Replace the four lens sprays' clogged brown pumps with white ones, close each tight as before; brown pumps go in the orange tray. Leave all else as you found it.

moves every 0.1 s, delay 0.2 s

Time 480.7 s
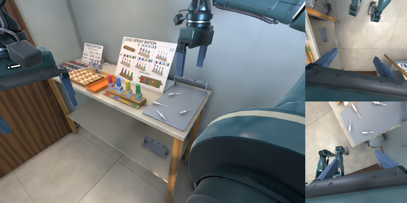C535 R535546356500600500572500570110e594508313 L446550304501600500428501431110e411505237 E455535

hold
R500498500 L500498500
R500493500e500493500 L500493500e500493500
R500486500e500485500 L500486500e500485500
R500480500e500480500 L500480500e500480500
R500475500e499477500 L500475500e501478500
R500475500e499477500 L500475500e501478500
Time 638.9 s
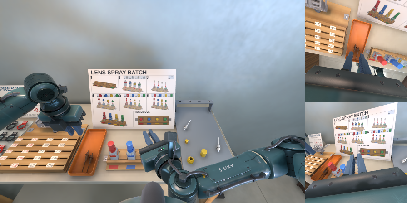C540 R497598321461524589591499541009e593581290 L434604324500599510600500502020e383570267 E500540

hold
R500507499
R500515498
R500522498
R500525499e499508494
R500522499e499506496
R500517500e499505497
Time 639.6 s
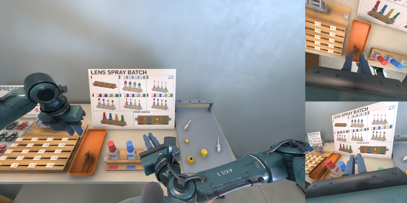C540 R497605321461524589591499541009e592585287 L434604324500599510600500502020e383570267 E500540

R500515500e499504497
R500513500
R501512500
R501510500
R500506500
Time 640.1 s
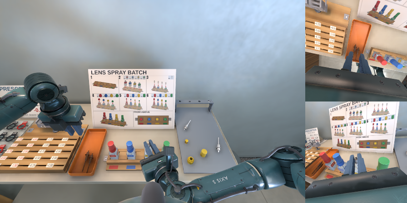C540 R497615321461524589591499541009e592587285 L434604324500599510600500502020e383570267 E500540

hold
hold
hold
R500501500500500500514
hold
hold
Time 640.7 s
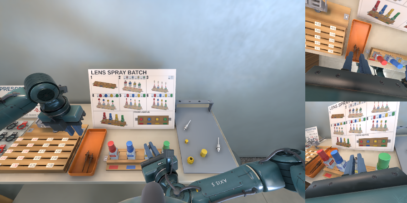C540 R497616321460524589591499541010e592588285 L434604324500599510600500502020e383570267 E500540

hold
R500496500
R500490500
R500480500497501500500
R500470500493501499500e500485512
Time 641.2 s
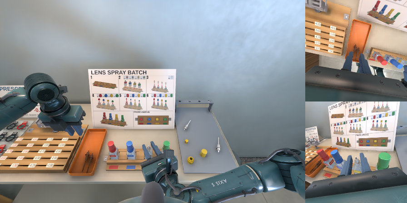C540 R497615321461524589591499541023e592588285 L434604324500599510600500502020e383570267 E500540

R504466500488501498500e502479515
R509469499484502498500e506478512
R521480498480503497514e515477506
R535491497476503496500e529473498
R547500497473504496500e540470489
